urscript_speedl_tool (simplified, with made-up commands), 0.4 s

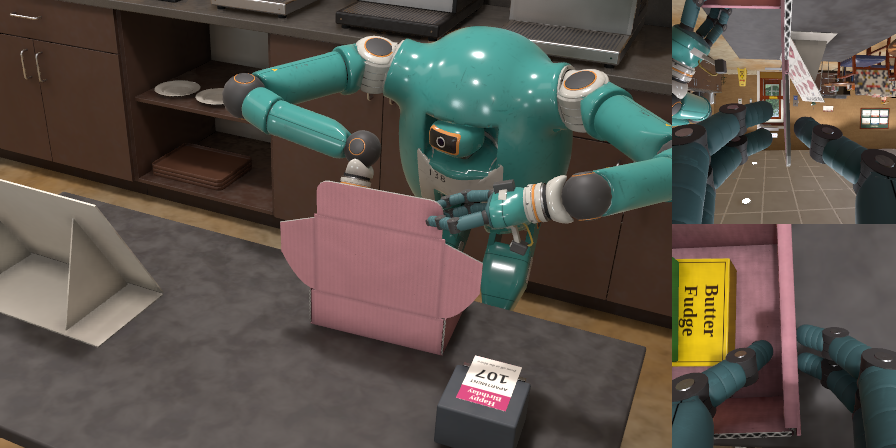R 15 854 1387, -19 87 -46, -93 -1 36, 16, tips 0 -17 146, 12 17 147, -12 17 147. L 173 635 1188, -88 34 34, -38 -4 -93, 15, tips 0 16 145, 12 -16 146, -12 -16 146. Base. Camera 910, 1 48 88, 100 -1 0

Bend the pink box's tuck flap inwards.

right: speedl(in_tool([0.001, 0.001, 0.001, 0.00, 0.00, 0.00]), a=5)
right: rq_move(245)
right: set_thumb([0.000, 0.016, 0.000])
right: set_index([0.000, -0.002, 0.000])
right: set_middle([0.000, -0.006, 0.000])
left: speedl(in_tool([0.000, 0.000, 0.000, 0.00, 0.00, 0.00]), a=5)
left: rq_move(247)
left: set_thumb([0.000, -0.013, 0.000])
left: set_index([0.000, 0.014, 0.002])
left: set_middle([0.000, 0.014, 0.000])
set_base([0.000, 0.000, 0.000])
